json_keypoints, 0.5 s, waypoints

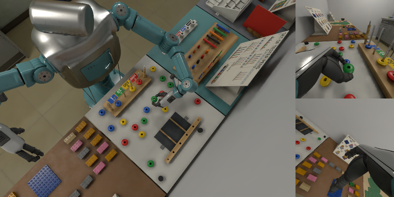R 394 -408 1218, 0 0 -100, 100 0 0, 96, tips 15 -12 123, 21 106 124, 4 106 125. L 514 116 882, -60 -22 -77, -35 94 0, 20, tips 15 -22 124, 15 -70 126, 7 -44 67. Base. Camera 709 -135 1882, -22 21 -95, 68 73 1
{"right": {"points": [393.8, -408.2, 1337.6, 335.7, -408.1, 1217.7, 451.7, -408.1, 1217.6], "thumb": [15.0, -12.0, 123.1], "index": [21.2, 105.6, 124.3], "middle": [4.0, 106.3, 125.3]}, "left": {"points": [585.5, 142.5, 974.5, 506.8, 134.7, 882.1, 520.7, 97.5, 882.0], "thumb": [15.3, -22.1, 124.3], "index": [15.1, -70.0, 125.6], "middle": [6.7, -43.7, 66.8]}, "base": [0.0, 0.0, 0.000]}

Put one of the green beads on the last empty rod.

{"right": {"points": [393.7, -408.3, 1337.5, 335.6, -408.2, 1217.6, 451.6, -408.2, 1217.5]}, "left": {"points": [515.8, 76.5, 1056.5, 438.6, 65.4, 964.4, 445.9, 41.8, 964.5], "thumb": [15.5, -32.3, 122.3], "index": [16.2, -59.9, 123.6], "middle": [6.7, -44.7, 64.1]}}
